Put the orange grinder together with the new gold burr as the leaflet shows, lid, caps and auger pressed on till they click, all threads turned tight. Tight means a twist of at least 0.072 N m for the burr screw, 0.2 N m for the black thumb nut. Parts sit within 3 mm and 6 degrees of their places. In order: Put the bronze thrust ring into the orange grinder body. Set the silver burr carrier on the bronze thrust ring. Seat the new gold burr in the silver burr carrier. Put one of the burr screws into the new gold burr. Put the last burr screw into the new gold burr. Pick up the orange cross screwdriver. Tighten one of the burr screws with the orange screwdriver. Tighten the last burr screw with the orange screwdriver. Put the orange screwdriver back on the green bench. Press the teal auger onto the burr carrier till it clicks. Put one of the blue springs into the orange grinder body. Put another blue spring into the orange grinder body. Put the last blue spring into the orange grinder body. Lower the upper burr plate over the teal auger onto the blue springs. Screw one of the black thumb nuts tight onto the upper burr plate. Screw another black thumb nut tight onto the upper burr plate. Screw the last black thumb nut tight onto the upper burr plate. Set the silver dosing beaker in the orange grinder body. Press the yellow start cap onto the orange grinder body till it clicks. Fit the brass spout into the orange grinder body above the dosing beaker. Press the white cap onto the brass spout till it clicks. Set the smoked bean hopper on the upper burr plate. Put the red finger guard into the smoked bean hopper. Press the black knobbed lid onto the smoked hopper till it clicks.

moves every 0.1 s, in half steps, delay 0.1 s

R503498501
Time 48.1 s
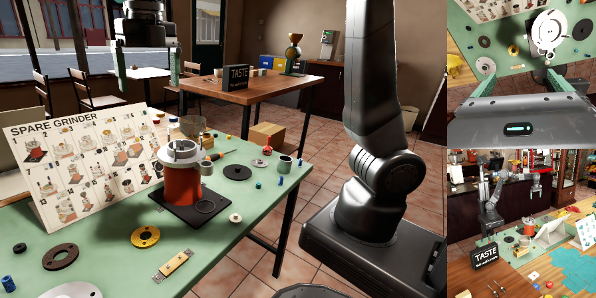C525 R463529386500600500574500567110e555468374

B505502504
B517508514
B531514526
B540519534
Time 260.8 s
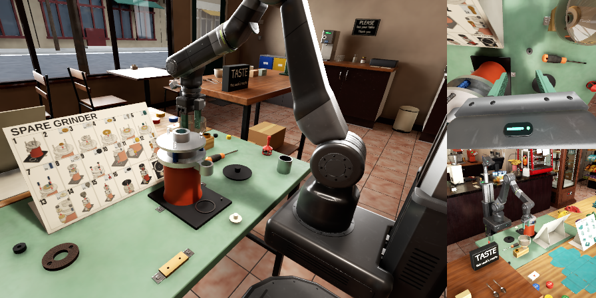C525 R476586464500600499549500587061e531471411

R504608533501458502500
R504602522503466501500
R504580509503476501500
R501556504501484502500
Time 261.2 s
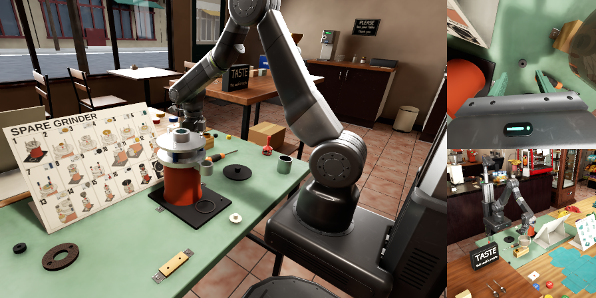C525 R477609471500600499522500598061e520482422

R502528499
R502508499
hold
hold
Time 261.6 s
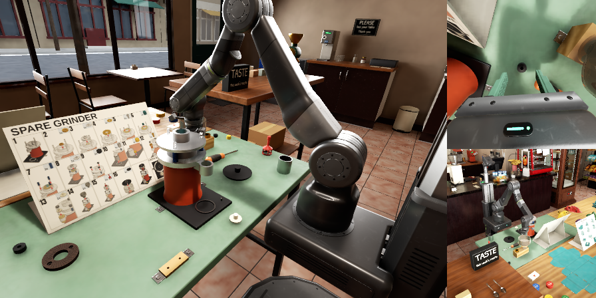C525 R477614472500600500517500598061e516486425

hold
hold
R501498497
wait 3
R500516500500500500485
R500534500
R502544499
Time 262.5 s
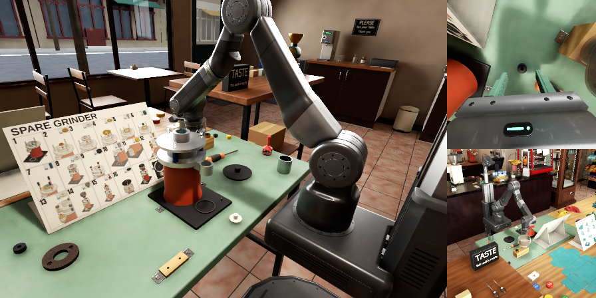C525 R477617472500600500517500598061e516486426

R504542499
R502536499502500499500
R502526499
R502512499
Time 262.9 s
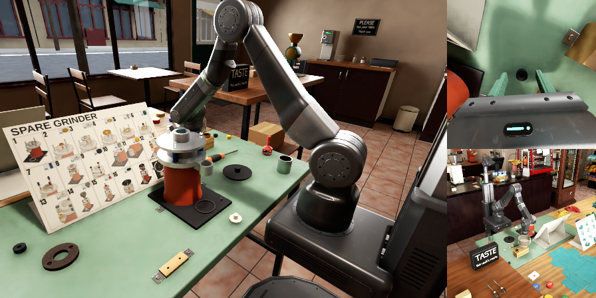C525 R477626472500600500517500598061e511492428

R502502499
hold
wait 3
R500498500500500500460
R500498500500500500460
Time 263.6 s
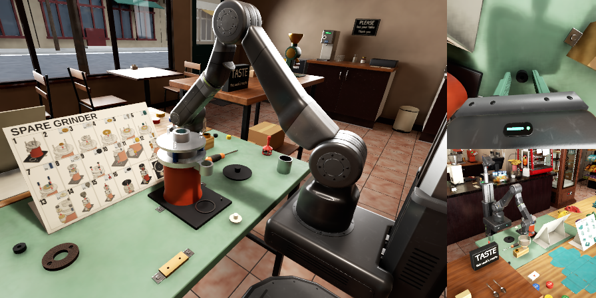C525 R477627472500600500517500598046e510493429

R502498499500500500460
hold
R502498499500500500467
hold
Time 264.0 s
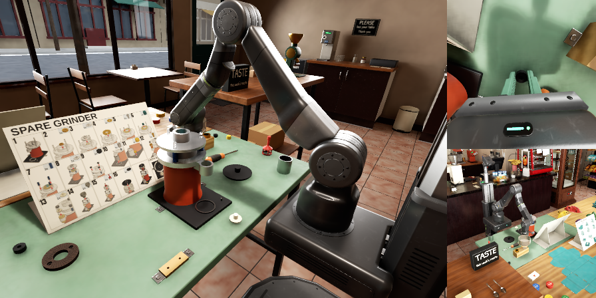C525 R477626472500600500517500598024e510493429

R501488497500498500500
R501468497500494500500
R500442496500474500500
R496418491500444500500
R493408481500424500500
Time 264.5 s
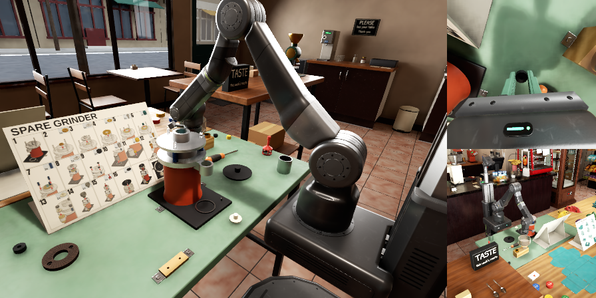C525 R477617471500600500502500600024e516486425

R489410472500412500500
R488418468500408500500
R489424466500406500500
R488430462498406501500
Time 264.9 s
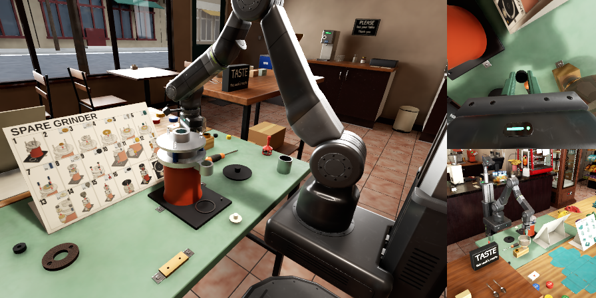C525 R474600466500600501447499585024e522478417

R485432461498406501500
R485436459500406500500
R484438457500406500500
R483438455500406500500
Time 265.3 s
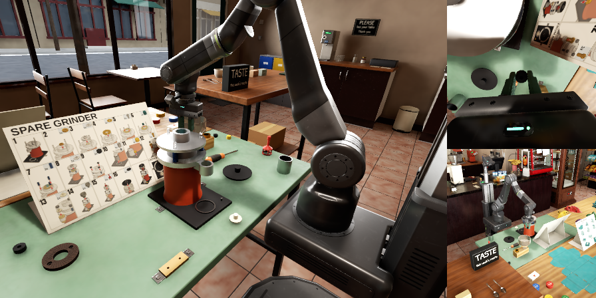C525 R471586458500600500404500528024e529472409

R482440453500408500500
R482440447500408500500
R480440441500406500500
R476442436500410500500
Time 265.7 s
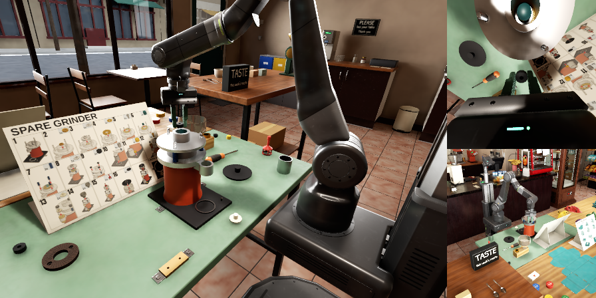C525 R467572447500600500409500459024e534468402

R474452431498416501500
R478476442498436501500
R491512469500464500500
R498526490500486500500
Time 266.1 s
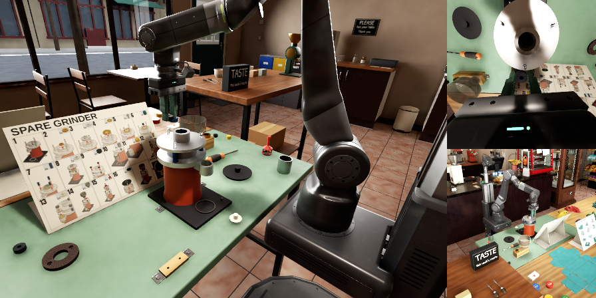C525 R461563433500600500449500414024e537466395

R501516497
hold
R503498501
hold
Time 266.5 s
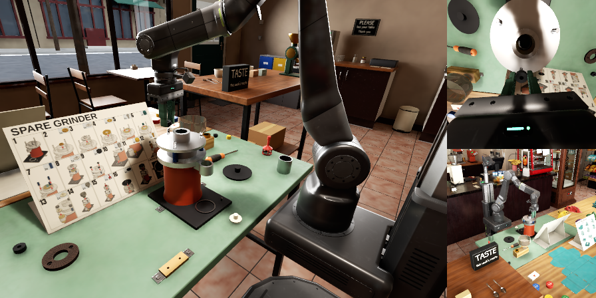C525 R461566432500600500455500411024e535466395

hold
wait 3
R504504499
R504510499
R504512499
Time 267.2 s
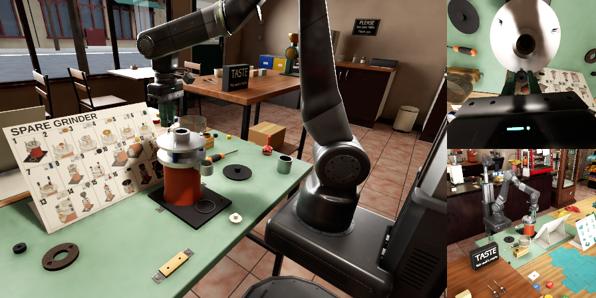C525 R461567432500600500455500411024e535466395

R504512500
R503510501
R502510499
R502512499
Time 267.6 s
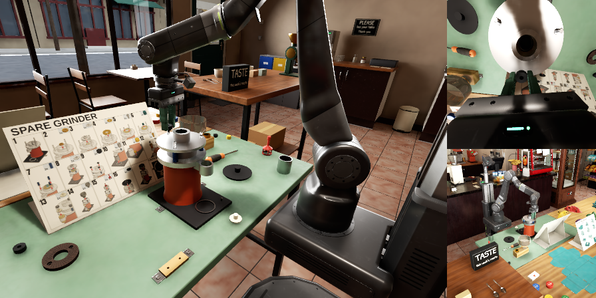C525 R461570432500600500455500411024e534467395

R502512499
R502510499
R502506499
R502502499
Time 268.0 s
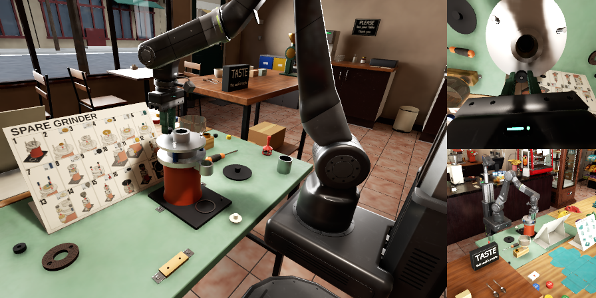C525 R461573432500600500455500411024e533467396

hold
hold
R502502499500546500500
R502502499500592500500
R502502499498610501500
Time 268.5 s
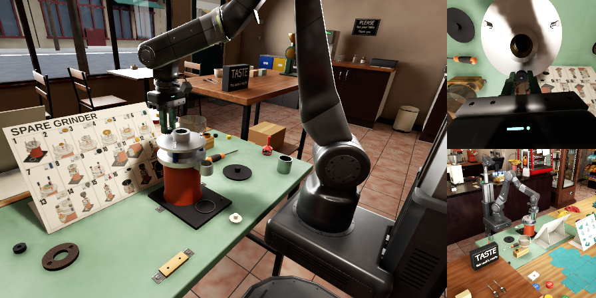C525 R461573432500600500435500424024e533467396

R502502499498612501500
R502502499500610500500
R502502499500610500500
R502502499498612501500
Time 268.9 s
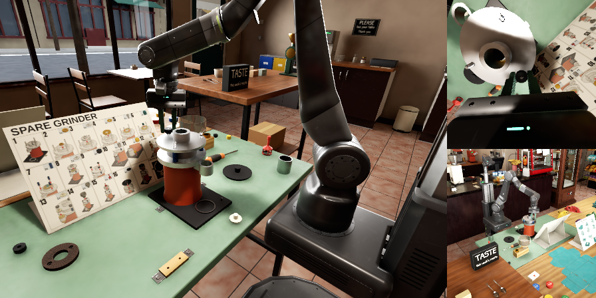C525 R461573432500600500400500497024e533467396

R500502500500612500500
R500502500500612500500
R500502500500612500500
R500502500500610500500
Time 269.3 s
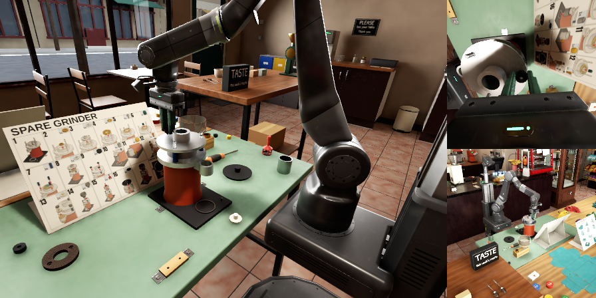C525 R461573432500600500440500580024e532468396

R500502500501610502500
R500502500500612500500
R500502500500612500500
R500502500501612502500
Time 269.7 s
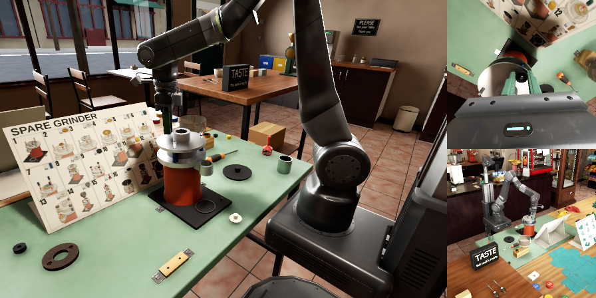C525 R461573432500600500509500600024e532468396

R502502499501610502500
R503502501500610500500
R503502501500612500500
R502502499500612500500
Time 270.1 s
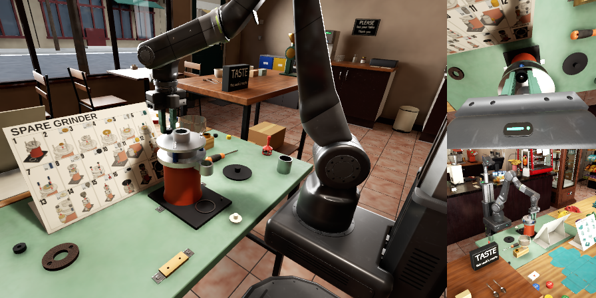C525 R461573432500600500580500560024e532468396

R502502499500612500500
R502502499500612500500
R502502499500610500500
R502502499500610500500
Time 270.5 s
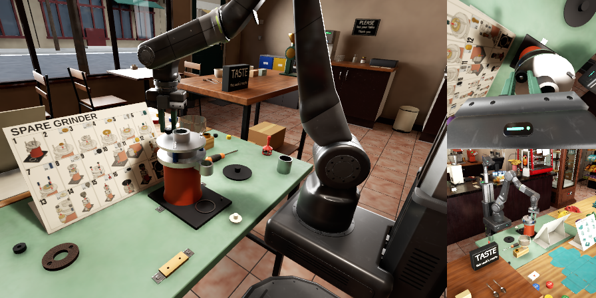C525 R461573432500600500598500481024e533468396

R502502499500612500500
R502502499500612500500
R502502499500610500500
R502502499500610500500
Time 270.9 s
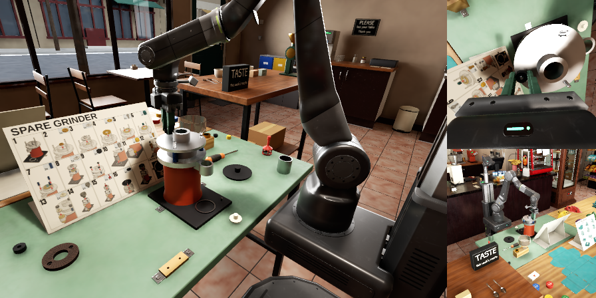C525 R461573432500600500551500414024e533468396

R502502499500604500500
R502502499500566500500
R502502499500524500500
hold
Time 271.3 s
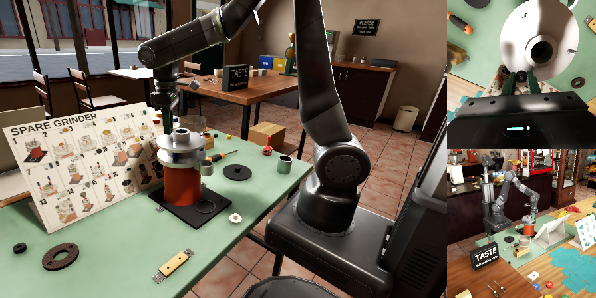C525 R461573432500600500494500400024e533468396

hold
R502502499500500500510
R502502499500500500507
hold
hold
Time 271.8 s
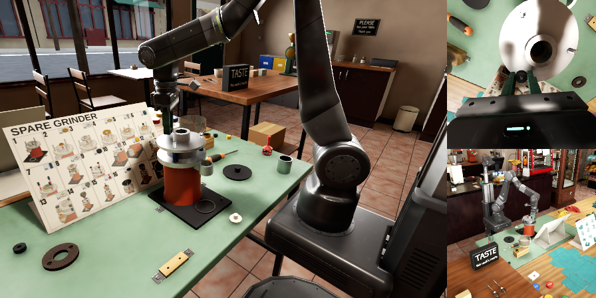C525 R461573432500600500493500400034e533468396

R502500499500492500500
R502498499500450500500
R502498499500406500500
R503498501500386500500
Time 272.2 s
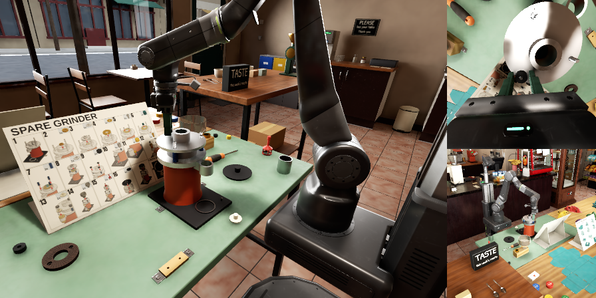C525 R461573432500600500520500402031e532468396

R503498501500384500500
R502498499500384500500
R502498499500382500500
R502498499500382500500
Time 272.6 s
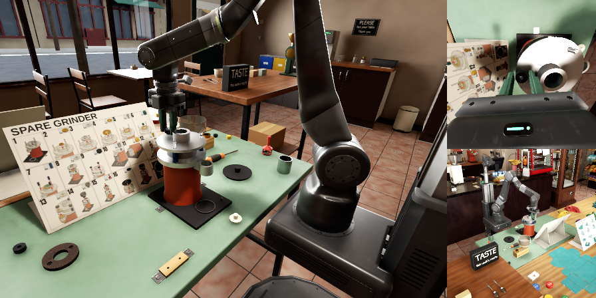C525 R461573432500600500593500464031e532468396

R502500499500382500500
R502500499500382500500
R502498499500384500500
R502498499500384500500
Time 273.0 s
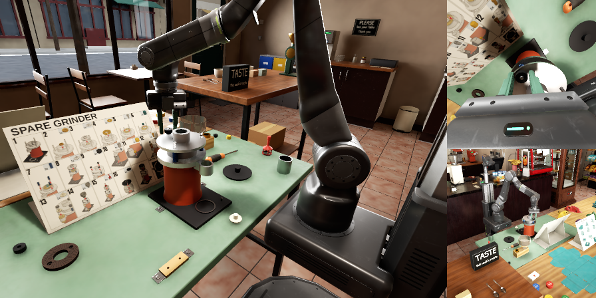C525 R461573432500600500592500540031e532468396

R502498499500382500500
R503498501500382500500
R503498501500384500500
R502500499500384500500
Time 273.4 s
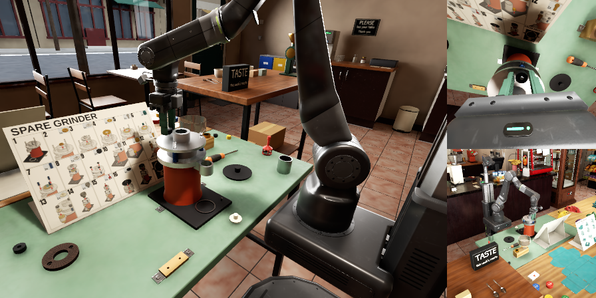C525 R461573432500600500526500597031e533468396

R502500499500382500500
R502498499500382500500
R502498499500382500500
R502498499500382500500
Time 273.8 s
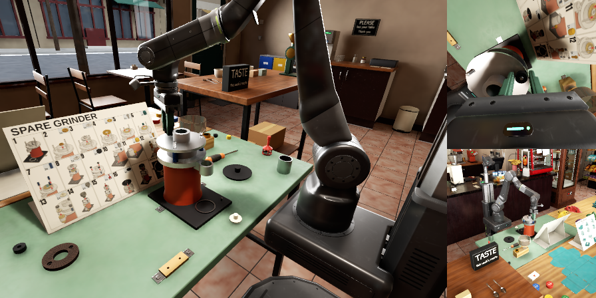C525 R461573432500600500432500573031e532468396

R502498499500384500500
R504498500500384500500
R504500500501390502500
R502500499501432502500
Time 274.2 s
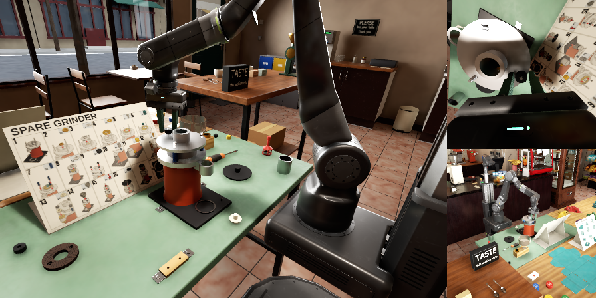C525 R461573432500600500400500505031e532468396

R502498499500476500500
hold
hold
hold
hold
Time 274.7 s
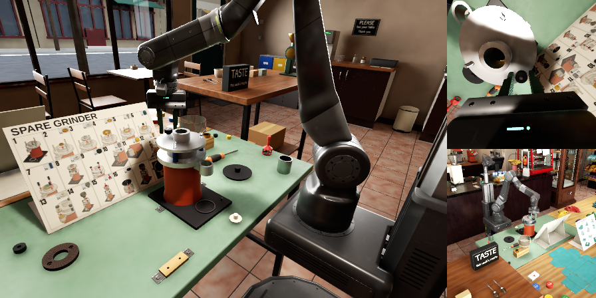C525 R461573432500600500401500485031e532468396

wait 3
R504498500500500500469
hold
R502500499
hold
hold
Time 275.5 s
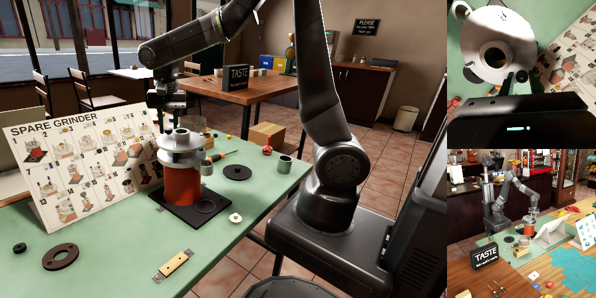C525 R461573432500600500401500485031e533468396

hold
R503498501501528502500
R504498500501576502500
R504496500500606500500
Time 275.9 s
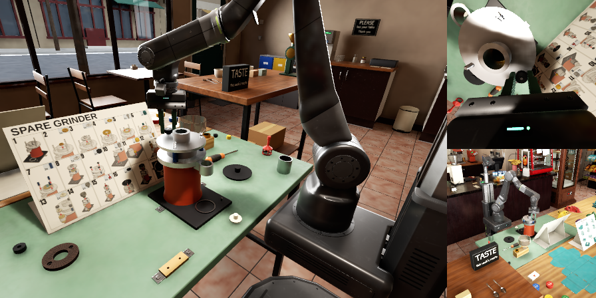C525 R461573432500600500400500493025e533468396

R504496500500616500500
R504496500500618500500
R504496500500618500500
R504496500500618500500
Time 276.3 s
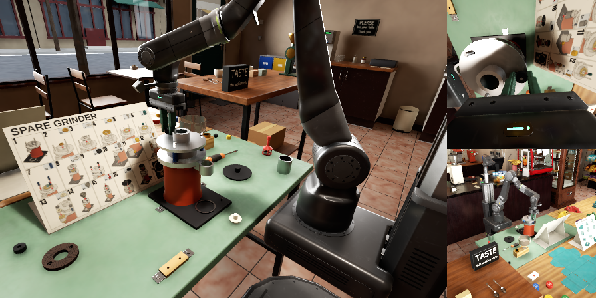C525 R461573432500600500429500570025e533468396

R504496500500616500500
R504496500500616500500
R504496500500618500500
R504496500500618500500
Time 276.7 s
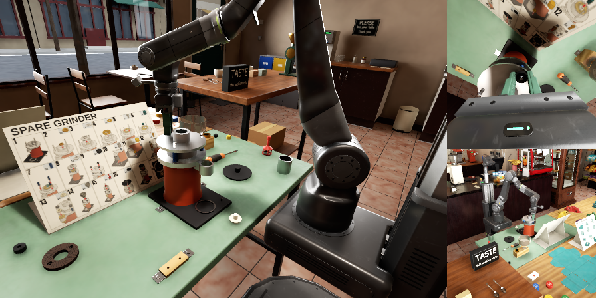C525 R461573432500600500510500599025e533468396

R504496500500618500500
R504496500500618500500
R504496500500618500500
R504496500500616500500
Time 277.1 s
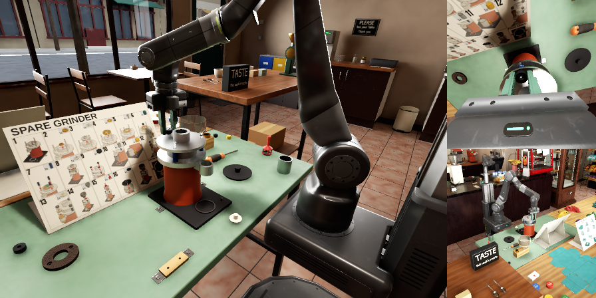C525 R461573432500600500584500554025e533468396

R504496500500616500500
R504496500500618500500
R504498500500618500500
R504498500500618500500
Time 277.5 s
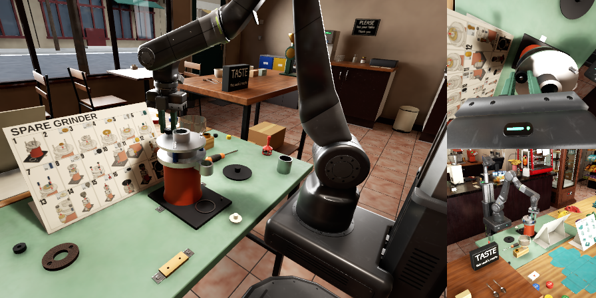C525 R461574432500600500595500468025e533468396

R504498500500618500500
R504498500500618500500
R504498500500616500500
R504498500500590500500
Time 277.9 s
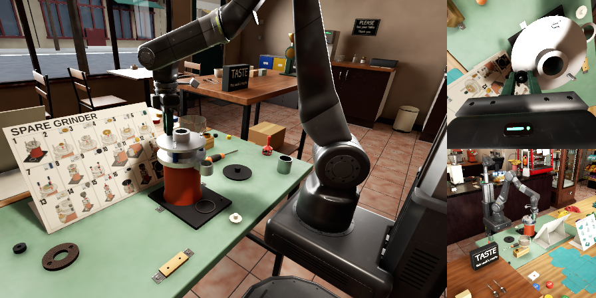C525 R461574432500600500534500406025e532468396

R504496500500544500500
hold
hold
R504496500500500500510
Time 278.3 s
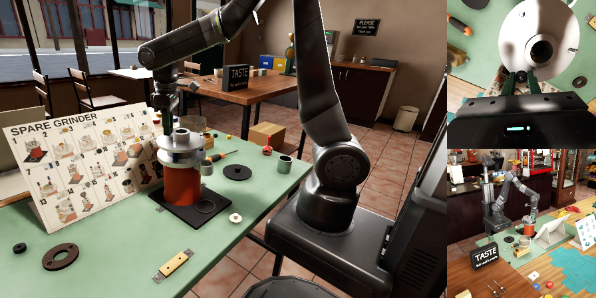C525 R461574432500600500493500400025e532468396

R504496500500500500507
hold
hold
R502498499500490500500
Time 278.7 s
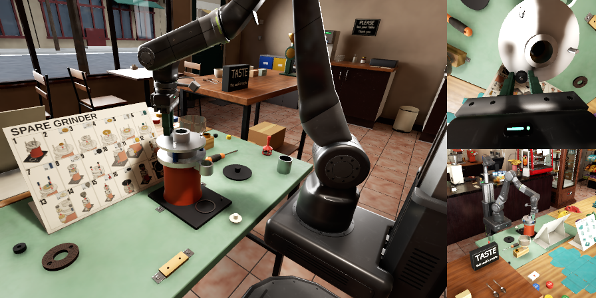C525 R461573432500600500492500400035e533468396

R500500500500448500500
R502500499500406500500
R502498499500386500500
R502498499498382501500
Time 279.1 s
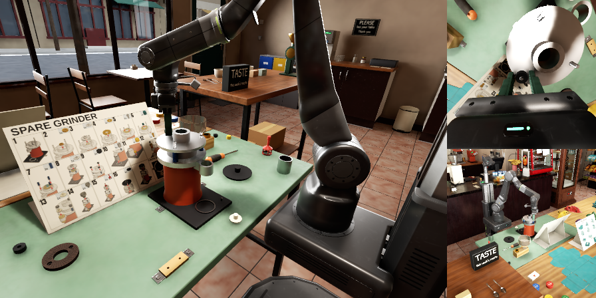C525 R461573432500600500530500404032e532468396

R502498499498382501500
R503498501500384500500
R502498499500384500500
R502500499500382500500
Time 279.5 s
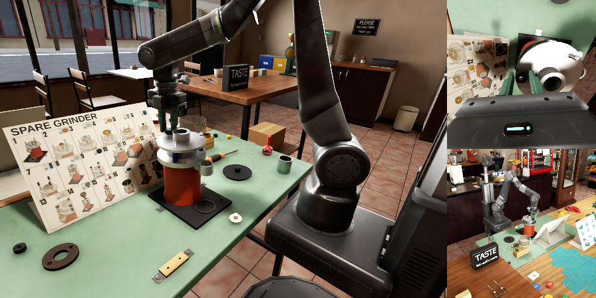C525 R461573432500600500597500474032e532468396

R502500499500382500500
R504498499500382500500
R504498499500382500500
R503498501500384500500
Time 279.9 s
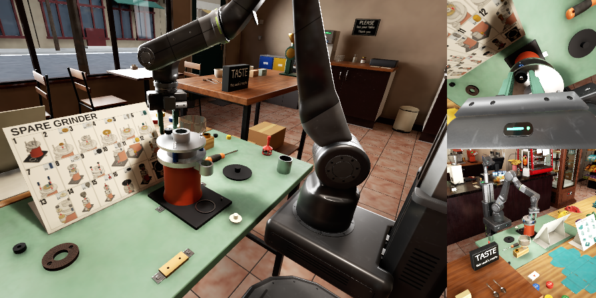C525 R461573432500600500586500550032e532468396

R503498501500384500500
R502498499500382500500
R502498499500382500500
R502498499500384500500
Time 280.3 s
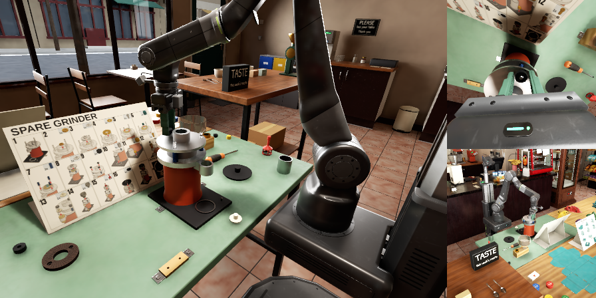C525 R461573432500600500515500599032e533468396

R502500499500384500500
R502500499500382500500
R503498501500382500500
R503498501500392500500
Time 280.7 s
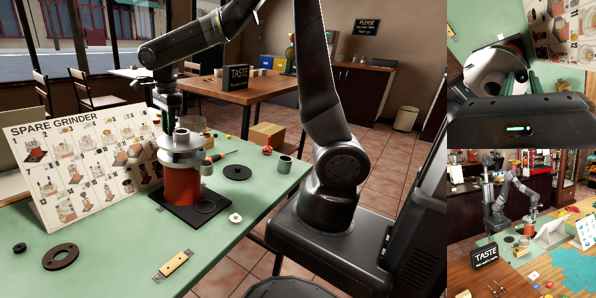C525 R461574432500600500432500573032e532468396

R502498499500432500500
hold
hold
hold
